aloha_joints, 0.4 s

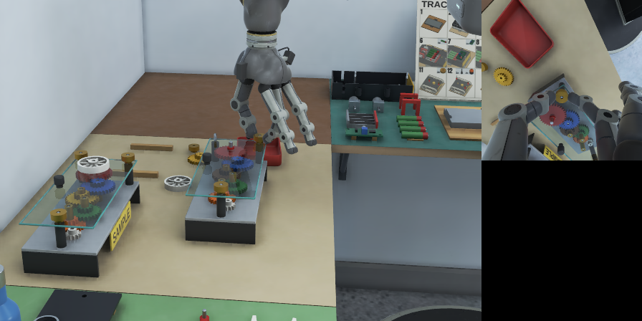R joints 6 50 19 113 -46 26 -107, 530 85 116, 0 0 -100, -81 59 0, 21, tips 0 -23 176, 30 108 169, 0 21 178, -30 109 169. Torso joints 899. Base. Camera 400 1452 603, 11 -92 -37, -99 -13 1
[0.108, 0.878, 0.326, 1.978, -0.801, 0.455, -1.875, 0.14, 0.000, -0.023, 0.176, 0.030, 0.108, 0.169, 0.000, 0.021, 0.178, -0.030, 0.109, 0.169, 0.899, 0.000, 0.000, 0.000]

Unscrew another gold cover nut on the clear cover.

[0.049, 0.864, 0.260, 1.980, -0.677, 0.422, -1.594, 0.16, 0.000, -0.026, 0.176, 0.030, 0.108, 0.169, 0.000, 0.024, 0.178, -0.030, 0.109, 0.169, 0.899, 0.000, 0.000, 0.000]
